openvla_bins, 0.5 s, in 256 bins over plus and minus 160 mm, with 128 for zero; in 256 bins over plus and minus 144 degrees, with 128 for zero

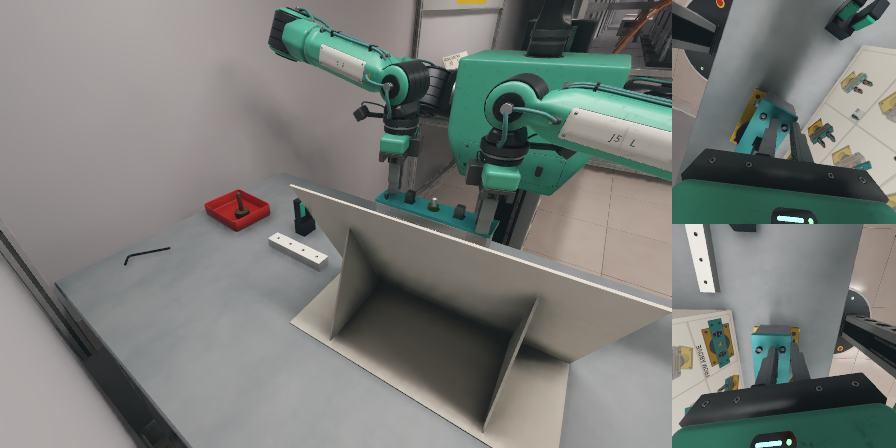R 129 -84 702, 2 83 55, 43 -51 75, 19. L 264 -2 579, 2 83 55, -30 53 -79, 19. Base. Camera 474, -2 -83 -55

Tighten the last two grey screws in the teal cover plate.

128 122 124 128 98 108 55 128 128 128 127 97 108 43 128 128 128
